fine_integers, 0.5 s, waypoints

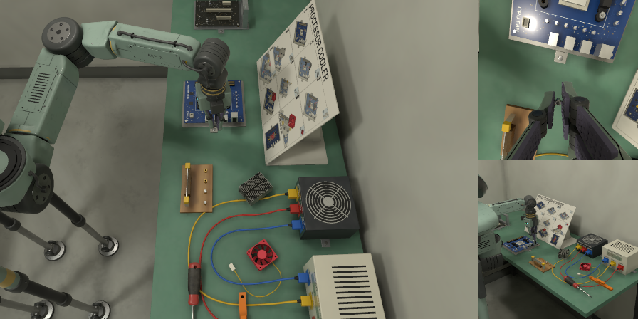R 652 248 907, 0 -1 -100, 98 22 0, 8. Camera 668 -338 1745, 5 48 -87, 100 -4 3
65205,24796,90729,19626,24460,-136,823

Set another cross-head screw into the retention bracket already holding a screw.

68444,39641,88280,16589,26708,39,738
